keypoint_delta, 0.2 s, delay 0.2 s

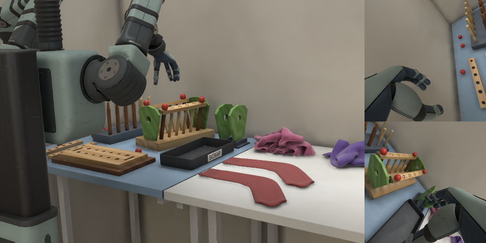R -73 245 1815, 0 100 0, 55 0 83, 81, tips 13 -10 103, 18 89 104, 3 90 105, -11 90 102. L -586 237 1925, 0 100 1, 6 1 -100, 41, tips 13 -13 104, 20 -67 105, 5 -66 105, -9 -33 56. Base. Camera 531, -1 21 98, 100 4 0

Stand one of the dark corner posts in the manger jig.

R500500500500499500500499500 L500500500499499505500499496t500501500i500501500m500500500r501500500 B500500500
